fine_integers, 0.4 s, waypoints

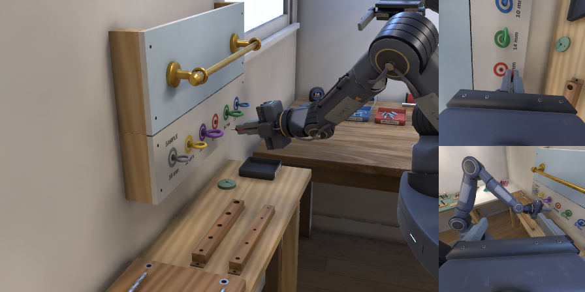R 223 -210 458, 53 77 -35, 82 -58 -2, 110. L 574 -124 219, 82 -50 -27, -26 8 -96, 4. Camera 519 1079 638, 9 -93 -36, -100 -9 -3
22286,-21002,45820,-19705,-10025,-13561,11000,57385,-12396,21902,-11115,18218,-14419,381

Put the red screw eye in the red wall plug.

22294,-21013,45820,-19702,-10036,-13568,11000,59297,-12885,22878,-10703,14968,-14184,22
